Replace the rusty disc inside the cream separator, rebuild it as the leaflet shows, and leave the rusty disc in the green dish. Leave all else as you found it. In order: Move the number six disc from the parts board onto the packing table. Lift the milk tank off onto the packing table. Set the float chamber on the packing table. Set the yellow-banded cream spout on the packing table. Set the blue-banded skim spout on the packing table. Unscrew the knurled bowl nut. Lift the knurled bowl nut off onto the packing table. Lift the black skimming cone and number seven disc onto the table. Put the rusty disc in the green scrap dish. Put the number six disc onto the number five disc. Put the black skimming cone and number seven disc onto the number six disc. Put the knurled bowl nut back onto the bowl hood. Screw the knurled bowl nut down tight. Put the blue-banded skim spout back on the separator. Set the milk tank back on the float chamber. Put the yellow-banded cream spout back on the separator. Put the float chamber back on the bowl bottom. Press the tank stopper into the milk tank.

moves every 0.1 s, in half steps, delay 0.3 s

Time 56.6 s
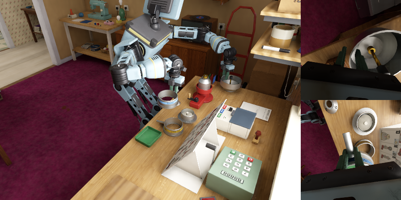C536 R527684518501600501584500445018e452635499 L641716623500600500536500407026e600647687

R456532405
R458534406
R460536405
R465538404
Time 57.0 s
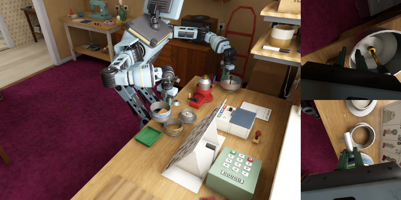C536 R516691497501600501584500445018e438640501 L641716623500600500536500407026e600647687

R468542403
R471546405
R475550406e526498490
R479556408e539496486
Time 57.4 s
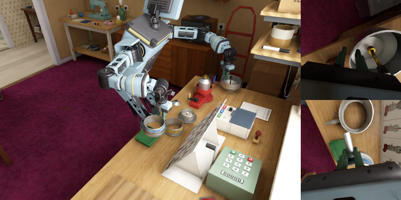C536 R507699476500600501584500445018e434642502 L641716623500600500536500407026e600647687

R482562414
R488568432
R495566452
R500552474
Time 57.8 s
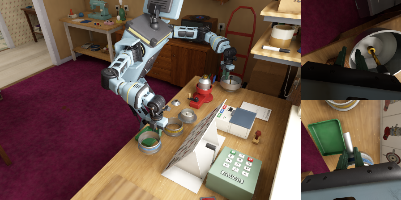C536 R501710456500600501584500445018e440642501 L641716623500600500536500407026e600646687

R504538491498502499519
R504518500
R502506501
hold
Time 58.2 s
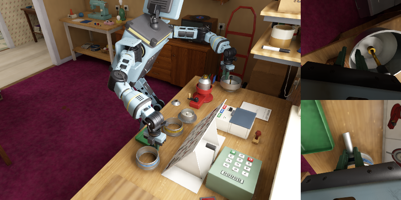C536 R499724445500600501584500445018e449645499 L641716623500600500536500407026e600646687

hold
hold
R502476501 L500482500
R502448501 L500462500
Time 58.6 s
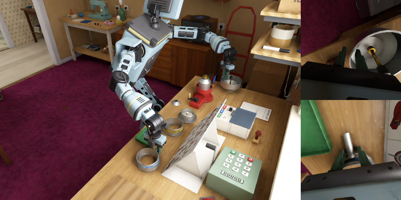C536 R499727444501600500583500444037e450646499 L641716623500600500536500407026e600646687

R504426506500510500500 L502434501
R509416515500524500514 L499416502
R523416534502536501500 L494404499
R536422553502546501500 L484406497
